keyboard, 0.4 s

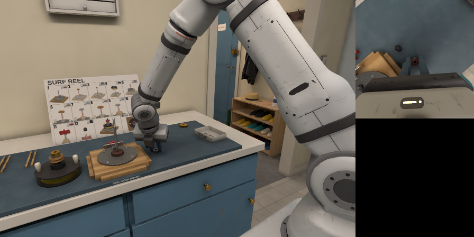R -86 348 699, 8 87 49, 99 0 -15, 21. Camera 381, 0 31 95, 100 1 0

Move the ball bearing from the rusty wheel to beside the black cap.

> z14
